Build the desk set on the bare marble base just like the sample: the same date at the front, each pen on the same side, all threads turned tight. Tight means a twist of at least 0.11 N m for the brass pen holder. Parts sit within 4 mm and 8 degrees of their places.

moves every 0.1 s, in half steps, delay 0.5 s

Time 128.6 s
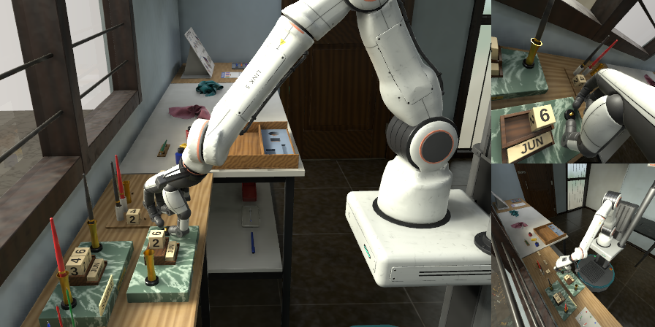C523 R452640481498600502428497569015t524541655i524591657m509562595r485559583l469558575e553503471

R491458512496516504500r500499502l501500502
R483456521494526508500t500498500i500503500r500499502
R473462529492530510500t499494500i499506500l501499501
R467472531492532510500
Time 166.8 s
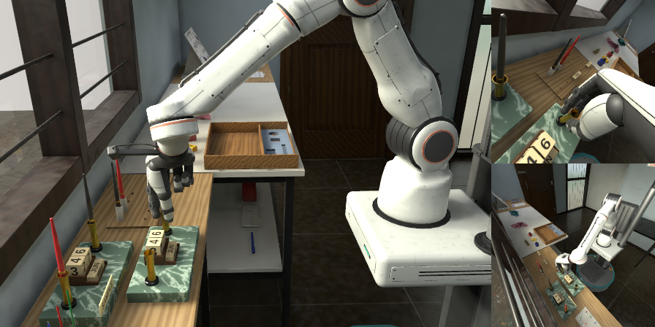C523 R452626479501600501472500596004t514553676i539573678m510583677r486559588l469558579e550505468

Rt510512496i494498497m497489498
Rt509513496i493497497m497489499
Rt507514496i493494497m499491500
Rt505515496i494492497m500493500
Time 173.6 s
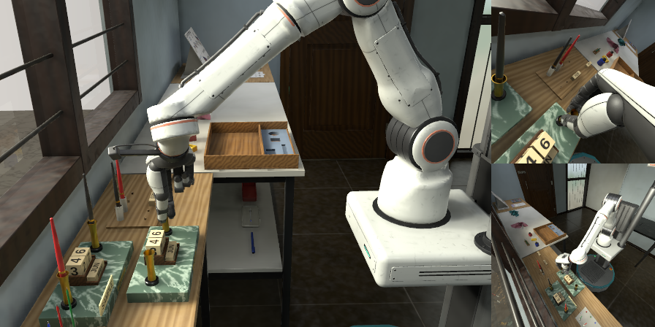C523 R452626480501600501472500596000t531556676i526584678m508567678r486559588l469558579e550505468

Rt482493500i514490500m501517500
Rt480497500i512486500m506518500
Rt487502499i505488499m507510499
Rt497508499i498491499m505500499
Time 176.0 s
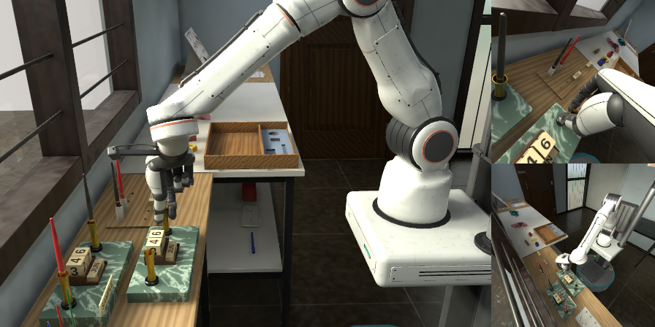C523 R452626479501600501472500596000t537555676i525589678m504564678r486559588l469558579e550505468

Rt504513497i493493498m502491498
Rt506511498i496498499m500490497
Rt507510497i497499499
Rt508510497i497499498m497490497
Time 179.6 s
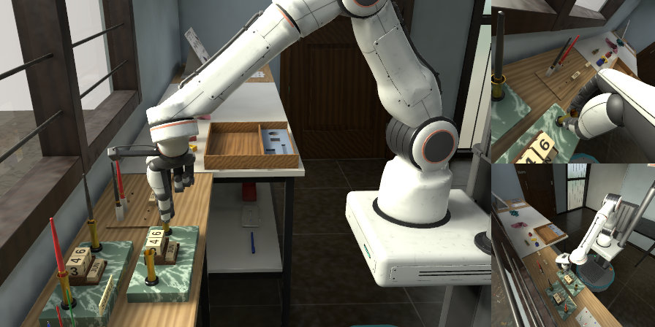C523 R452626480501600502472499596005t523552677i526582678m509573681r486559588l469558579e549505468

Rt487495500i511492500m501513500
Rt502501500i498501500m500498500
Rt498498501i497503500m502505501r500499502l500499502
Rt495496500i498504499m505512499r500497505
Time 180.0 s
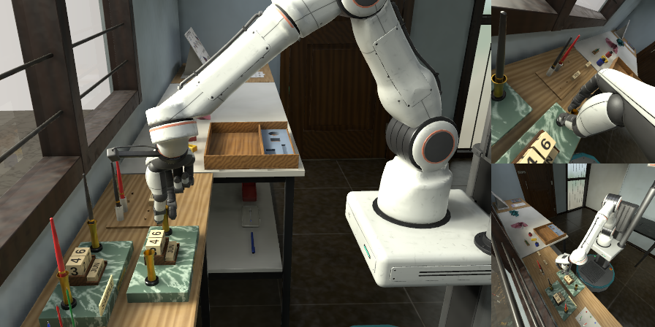C523 R452626479501600502472499596000t536555676i526589678m504564678r486559588l469558579e549505467

Rm505511500r500498505l500500502
Rm503508500l501500502
R502498500500498502500t499497500i500502500m502505500
R502496500498492502500t500496500i500503500m501505500r500500501l500499501
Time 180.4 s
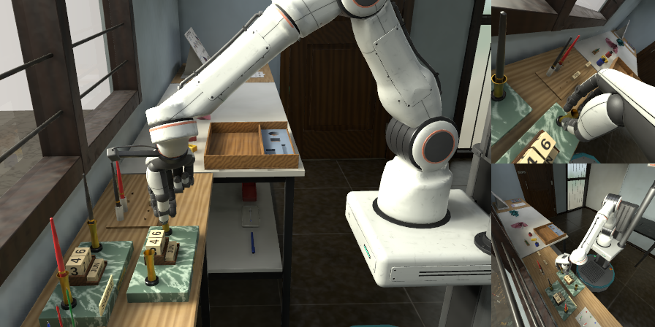C523 R452626479501600502472499596008t528550676i533585679m503573678r486559588l469558580e549505467

R504492500498484500500l500499501
R504490502500478500500
R504486502500474500500m500501500l501499501
R504486502498472500500l501499501
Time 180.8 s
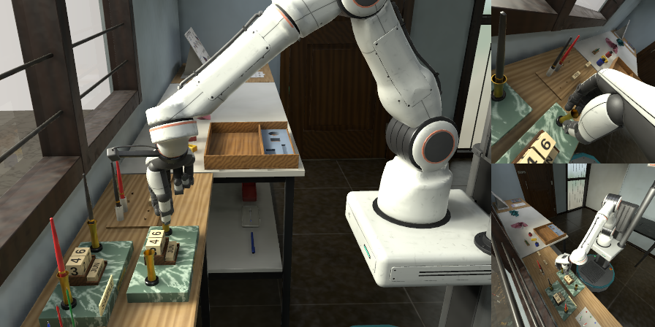C523 R452626479501600502472499596020t521546676i534587678m508586678r486557593l469557583e549505467

R504486502498470502500
R504486500500470502500
R504488500500476502500
R502492500498486502500
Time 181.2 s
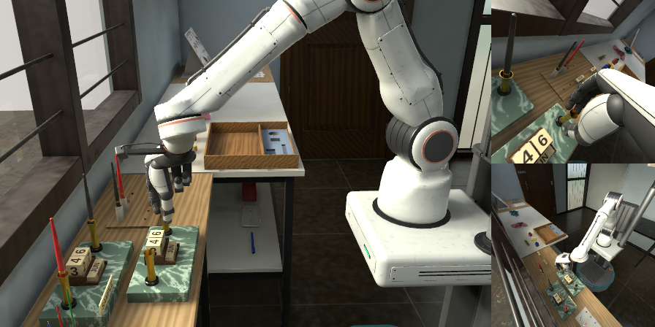C523 R452625479501600501460499592027t521542676i534590678m509590678r486557594l469556584e553503469

hold
hold
R502498502t500503500i500497500m500496500
Rt500504500i500496500m500495500
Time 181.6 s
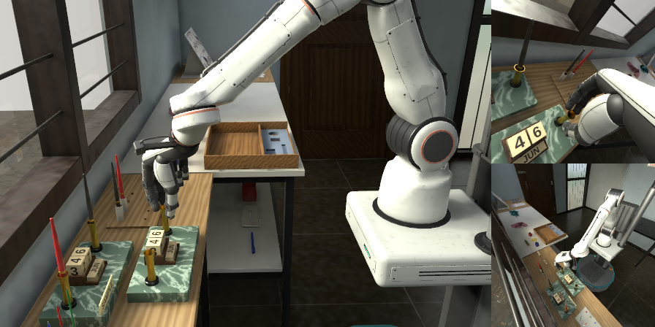C523 R452622479500600501440500580027t521542676i534590678m509591678r486557594l470555585e559500471

Rt500504500i500496500m500495500
Rt500504500i500496500m500495500
Rt500503500i500501500m500495500
Rt500503500i500501500m500500499
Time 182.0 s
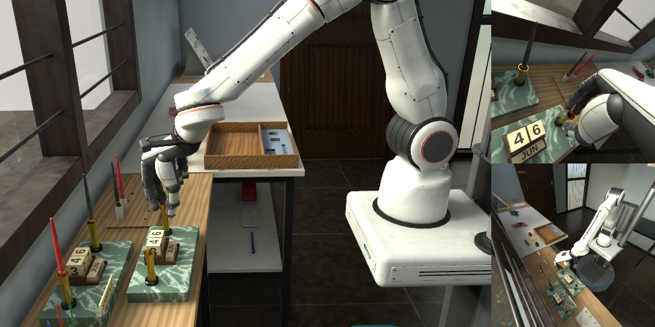C523 R452622479500600500437500578027t521542676i534590678m509591678r486557594l470555585e561499472

Rt500503500
Rt500504500
Rt500501500
Rt500506498i499496499m500496499r500501499l500500499
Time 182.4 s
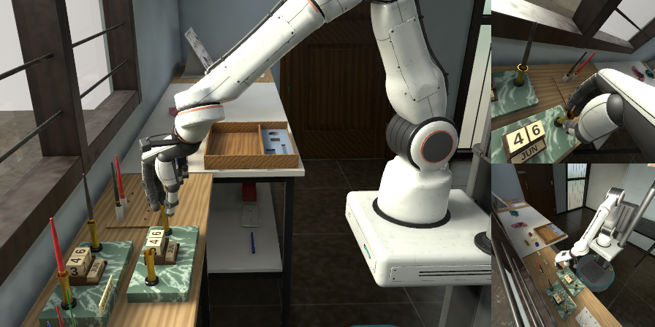C523 R452622479500600500437500578017t521547676i534586678m509585678r486557594l470555585e561499472

Rt501515495i498492498m499492497r500500496l500500496
Rt502523491i498488496m499488495l501501496
Rt502522492r500500496l501501496
Rr500500496l501501496
Rr499500496
Rr499501496l500501497
Rr500501496l500501497
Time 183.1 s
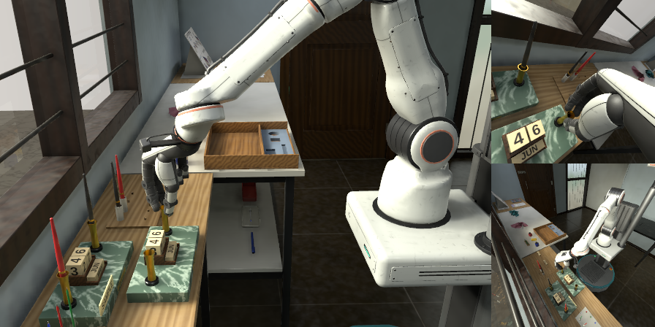C523 R452622479500600500437500578012t521552676i533586678m509584677r486557592l470555583e561499472

hold
Rr500501496l500501497
R502494502
hold
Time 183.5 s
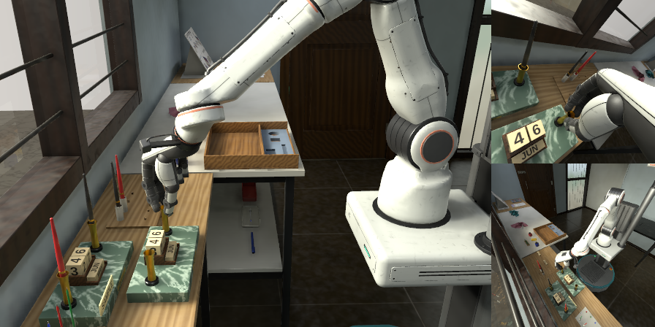C523 R452622479500600500437500578010t521552676i534585677m508583677r486557587l470557578e561499472

Rr499502499l500501499
hold
hold
R502494502500512500500r500502499
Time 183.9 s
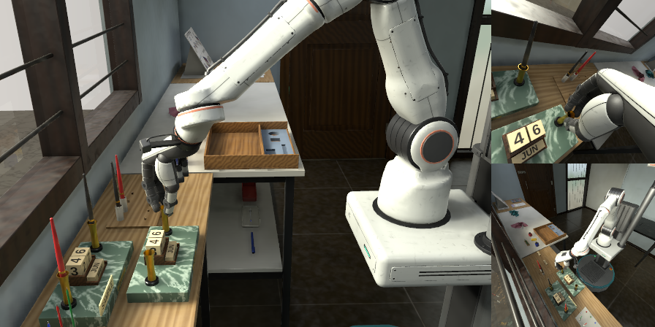C523 R452622479500600500437500578010t521552676i534585677m508583677r486558582l470558574e561499472

R502494502500522500500
R500496500500526500500t503524491i498488496m500488495
R500494500500526500500t504528489i498487495m500487494
R500494502500526500500t506531487i497485495m499485493
R500496502500526500500
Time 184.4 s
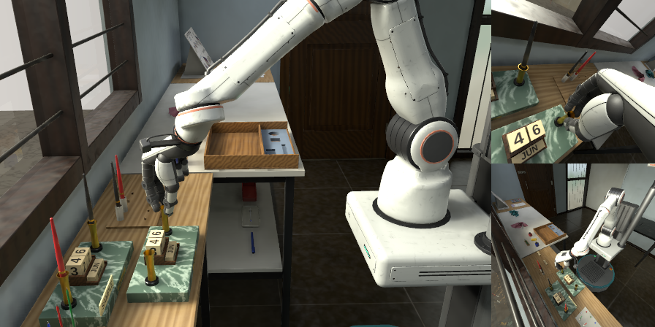C523 R452622479500600500438500579011t521552676i534585677m508583677r486560580l469560572e561499472

R500494502500526498500i497486495
R500494502500526498500t508530488
R502494502500526500500
R502494502500526500500t510530488
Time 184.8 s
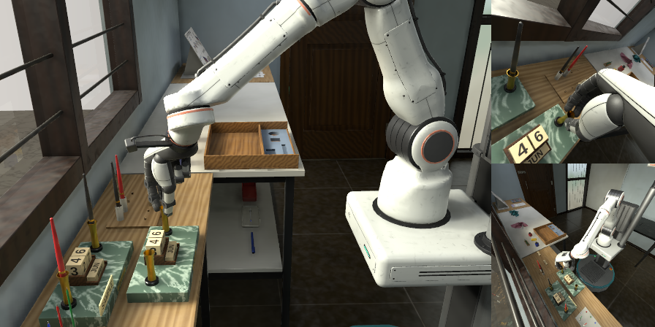C523 R452622479500600500455500589010t519553675i534584677m509583677r486561579l469560572e557500470

R500494502500526500500
R500494502500526500500
R500494502500526498500
R500494502500526498500t512530488
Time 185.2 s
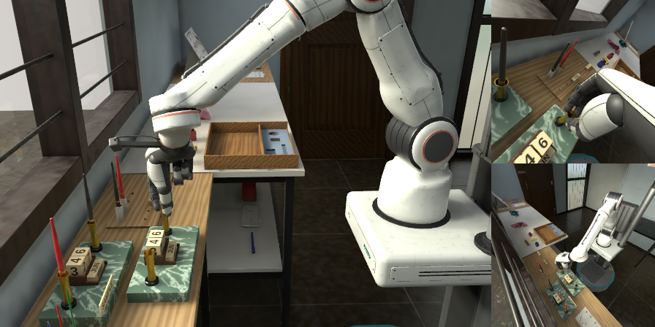C523 R452622479500600500473500596009t517553675i534583677m508583677r486561579l469560572e553503468

R502494504500526500500
R502494504500526500500
R502494504500526500500
R502494504500526500500t514530488m500485493
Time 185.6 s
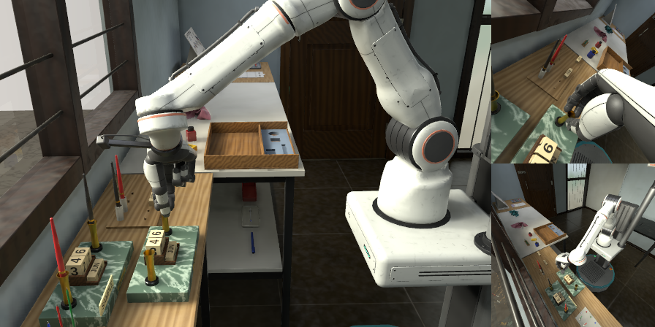C523 R451622479500600500491500600008t517554675i535583677m508583677r486561579l469560572e548506467

R502494504500518500500
hold
hold
R502498502500500500500t515530488i496486495
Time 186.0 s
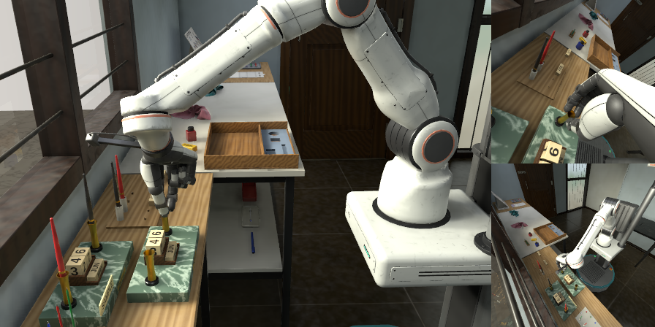C523 R451622479500600500510500600007t517554675i535582677m508583677r486561579l469560572e543509466

hold
hold
hold
R502498502500500500500t515530487i496486494
hold
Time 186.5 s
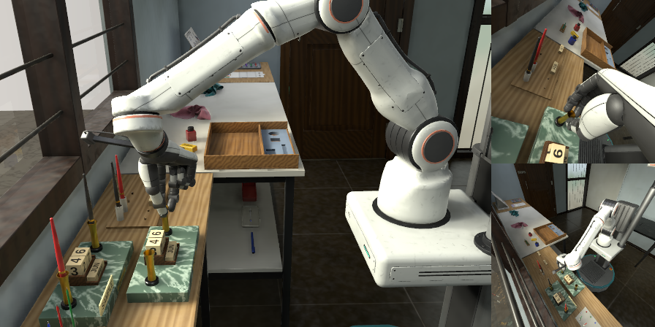C523 R451622479500600500519500598007t517554675i535582677m508583677r486561579l469560572e540511466

hold
hold
Rt506529487i496487495
Rt505522492i497490497m500489495
R502492502t502508498i499497499m500496499
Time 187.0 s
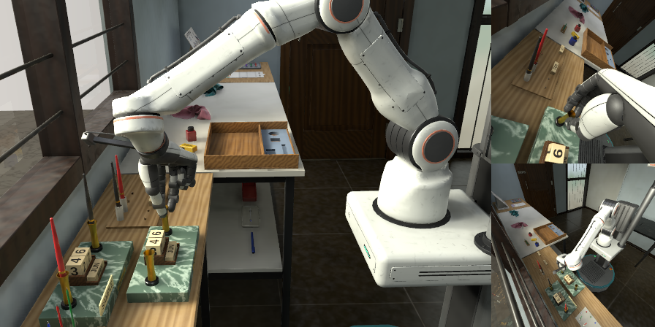C523 R451623479499600500518500598007t519554675i535582677m508583677r486561579l469560572e540511465

R504490502498504500500t500499500i501500500m500501500
Ri500501500
R502492502500502500500t501499499i500501499m500501499
R502494502t501499499i499501499m500502499r501500500l499500500
Rt500494500i499505500m500505500r501499502l500499502
Rt498492500i499507500m501506500r500499502l500499502
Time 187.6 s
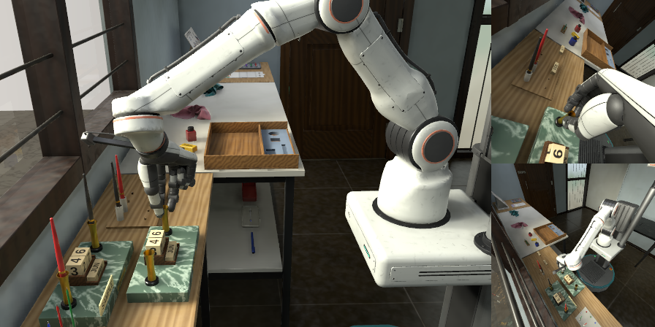C523 R451622479500600500518500598009t525553676i534583677m508583677r486561579l469560572e540511466

Rt497493501i499507501m501505501r499497508l501499505
Rt497497501i500502501m501501501r499498506l502497508
Ri500499501
Rm500499500r500500503l500500504
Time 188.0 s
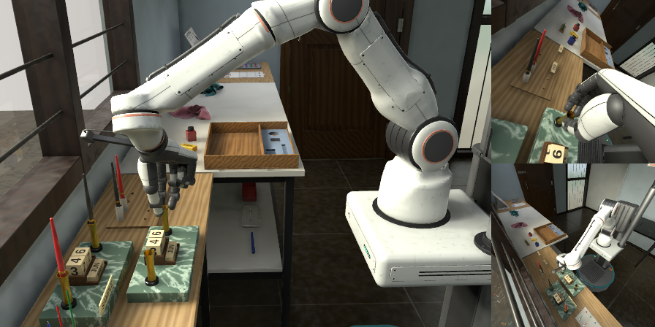C523 R451622479500600500520500598015t525550676i535586677m508586677r487561580l468559572e540511466

Rr500500503l500500503
Rr500500503
Rr500500503
R502496502r500500503l501499501
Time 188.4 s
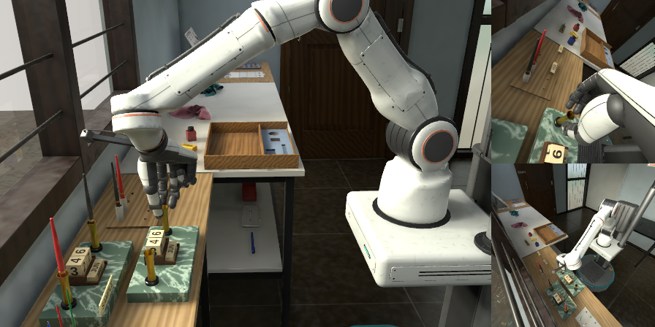C523 R451622479500600500520500598029t522542677i534592678m509591678r486558587l469556580e540511466

hold
Rr500499502
R502496500
R502492500
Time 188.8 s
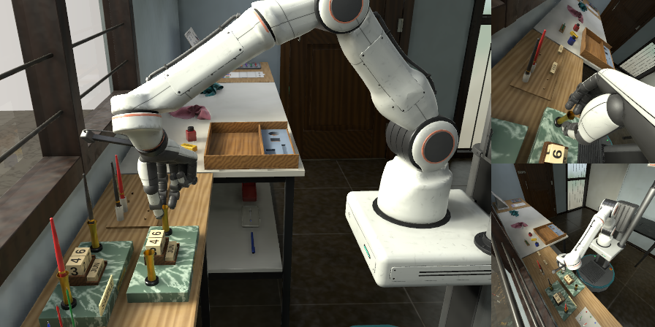C523 R451622479500600500520500598027t522542677i534591678m509591678r486558591l469556583e540511466

R502486502
R502482502
R502482502
R502486500
hold
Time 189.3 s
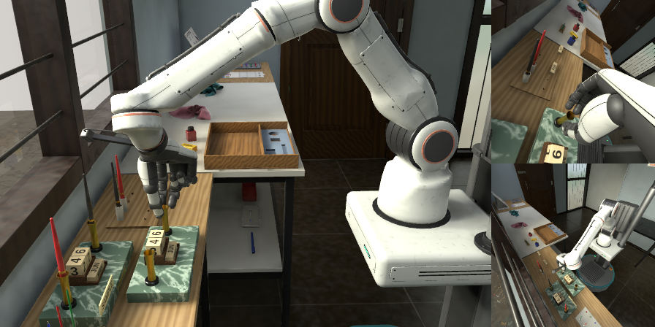C523 R451621479500600500520500598027t522542677i534591678m509591678r486557594l470555584e541511466

hold
hold
hold
hold
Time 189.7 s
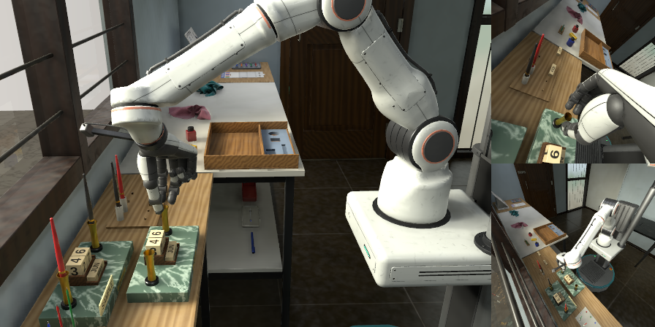C523 R451618479500600500520500598027t522542677i534591678m509591678r486557594l470555584e542510466

R502500502
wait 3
Rt500498500i500503501m500499499
Rt499486502i499517503m499489492
Rt499467503i495536503m498474467
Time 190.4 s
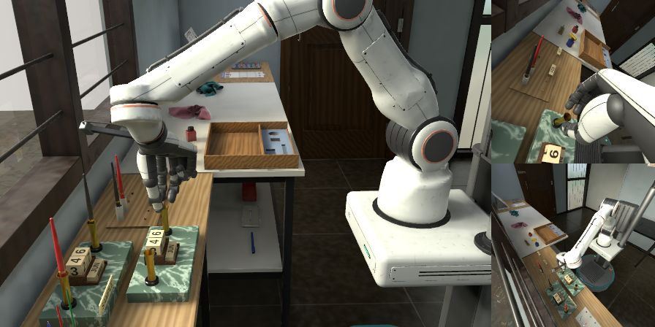C523 R451618479500600500520500598027t522542677i534591678m509591678r486557594l470555584e542510466

Rt500455500i491541499m499473445
Rt501463498i493534496m500487444
Rt501475495i496521495m501500469
Ri496510497m502499489
Rm501500495
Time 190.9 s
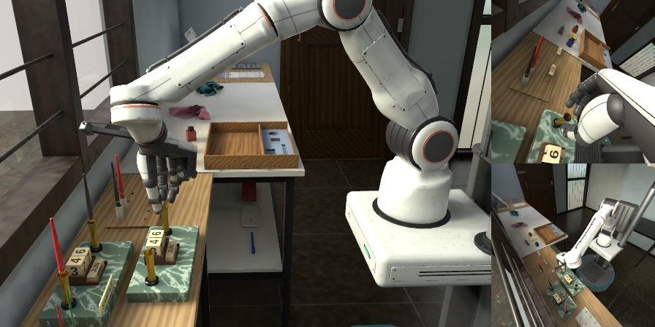C523 R451618479500600500520500598038t521533678i533603681m508582671r486557594l470555584e542510466

hold
hold
hold
R500498502500502502500t500507502i500498501
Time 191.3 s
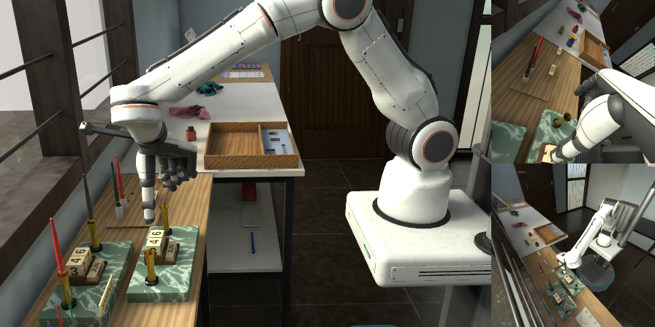C523 R451618479500600500520500598094t522488676i525644678m508563610r486557594l470555584e542510466

R498498504502502504500t500514502i500493502
R494496508504506508500t500517501i500489501
R487492511503510512500t499512500i499488501
R481490515505512516500t499511500i499489500
R477490519507514518500t500512500i500489500
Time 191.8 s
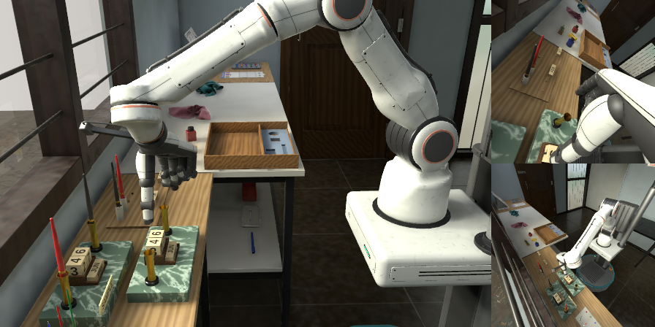C523 R451618479500600500520500598099t522485675i522648676m509562606r486557594l470555584e542510466

R477490519507516518500t500514500i500490500
R475490521509516518500t500511499i500490499
R475490521509514518500t500509495i500489500
R473490521509514518500t500508489i500488494
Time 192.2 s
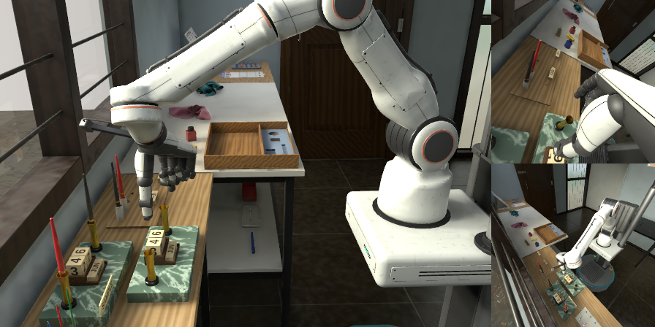C523 R449617480494600502524499597075t522502677i522635678m509562606r486557594l470555584e542510466

R473490521511516519500t501509484i500488487
R473492519511516519500t500504491i502488480
R473492519511516517500t501505489i502490485
R473492521511516517500t502509493i502490493
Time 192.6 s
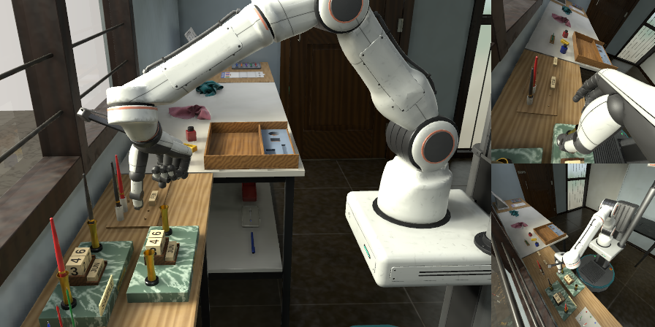C523 R443615485481598510535498593053t521518676i521622678m509562606r486557594l470555584e540511466

R471492521513516517500t502512495i501491499
R471492519513516517500i500495500
R473494519513514517500i501496500
R473496521513514517500t500502500i500498500
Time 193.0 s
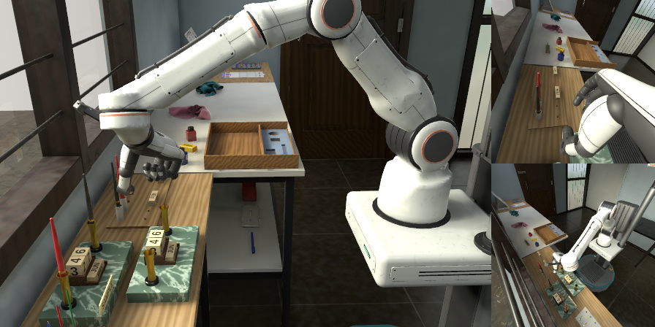C523 R436613490470593520546496589032t522529661i522603664m509562606r486557594l470555584e537514465

R473498519513516517500
R475500517513516515500t500498499i500498499
R481504515513514513500t501503498i501494497m500500497r500501497l500501498
R487504511512510511500t500500499i500498499m500499500r500500499l500501500
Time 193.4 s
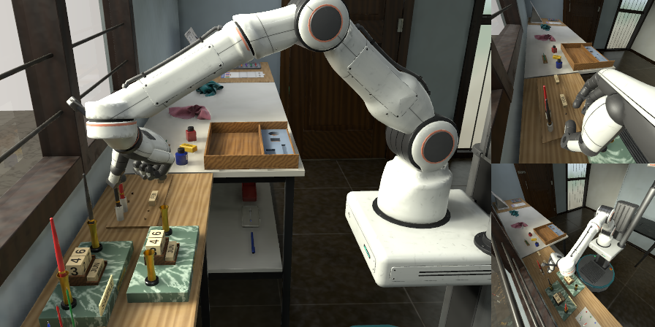C523 R429611494462587532557495582016t524540655i524593657m509562605r486557594l470555584e531520464

R492504508508506506500t500501501i500501501m500500501r500500501l500500501
hold
R500502504500500502500
hold
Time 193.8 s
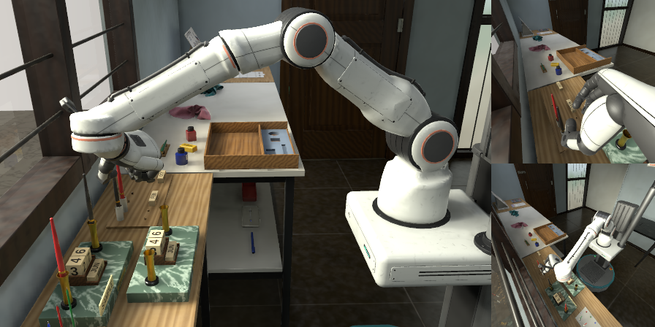C523 R422610499457578545567494574013t524542655i524591657m509562605r486557594l470555584e525527463

hold
hold
R500504506
R496510510
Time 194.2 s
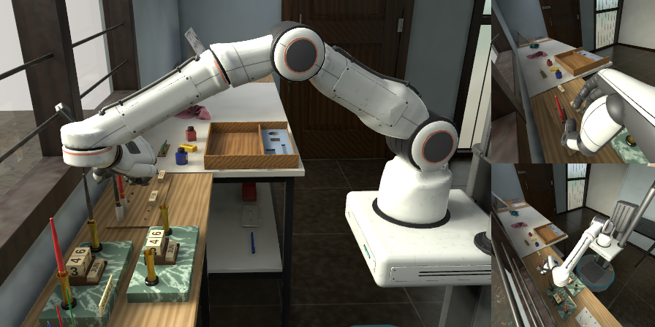C523 R420611501456574552571493570012t524543655i525590657m509562605r486557594l470555585e522532462

R491514514
R491514514
R493514514498502500500
R495510512t500503500i500497500
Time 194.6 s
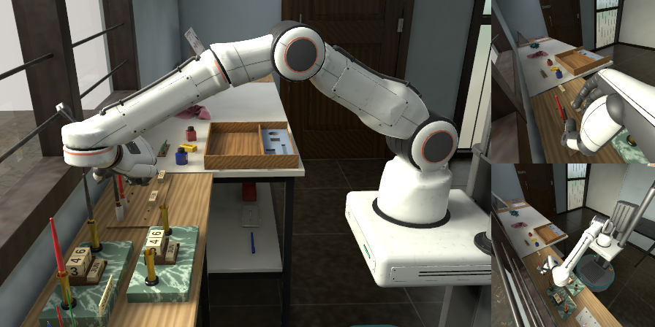C523 R420611501456573552571494570012t524543655i525590657m509562605r486557594l470555585e522532462

R496506508t500505500i500495500
R498504506i500495500
R500502504t500503500i501495500
Rt500502500i501494500
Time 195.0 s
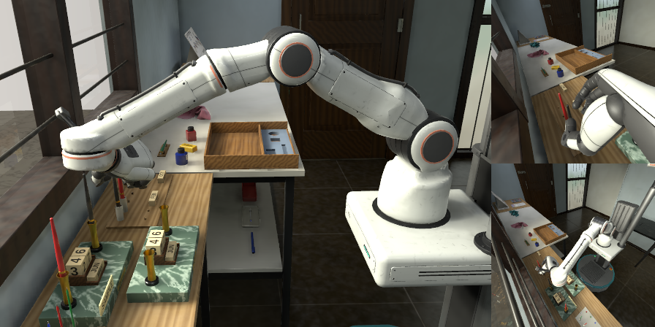C523 R418615504456573552571494570012t524543655i525590657m509562605r486557594l470555585e520534463

Rt500503500i501494500
Rt500503500i500494500
Rt500504500i500494500
Rt500504500i501494500
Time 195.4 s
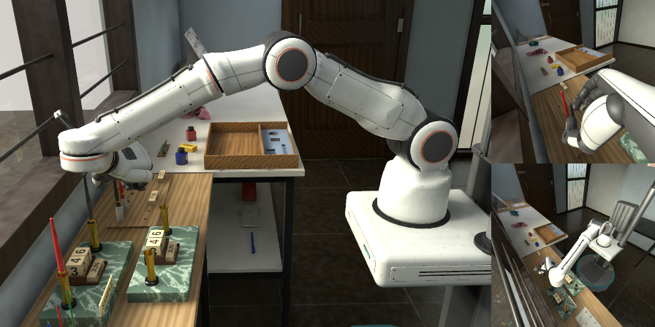C523 R416617505456574551572494569005t524547655i525586657m509562605r486557594l470555585e518537464

Rt500500499i500498499
Rt500501498i500498497r500500499l501500499
Rt501504497i501496496m500500496r500500496l501501497
Rt501506497i501494497l501501496
